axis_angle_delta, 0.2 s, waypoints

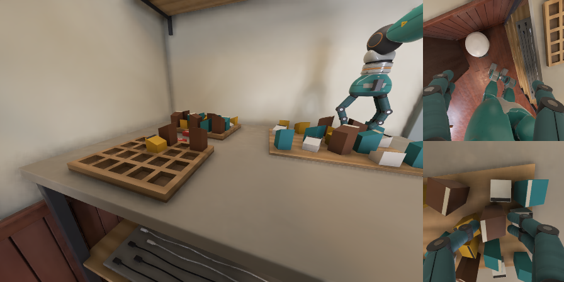R 388 -679 873, -1 0 -100, -77 -64 1, 46, tips 0 -32 146, 12 31 147, -12 31 146. L 300 220 1074, 1 0 -100, 38 -93 0, 126, tips 0 75 145, 12 -74 147, -12 -74 147. Base. Head -26 20. Camera 183 -41 978, 85 -41 -34, -44 -90 0

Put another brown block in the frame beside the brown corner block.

right position: 0.0 0.0 0.0; gripper: 4.0; thumb: 0.0 0.5 0.0; index: 0.0 -0.5 0.0; middle: 0.0 -0.5 0.0
left position: 0.0 0.0 0.0
base: 0.0 0.0 0.0
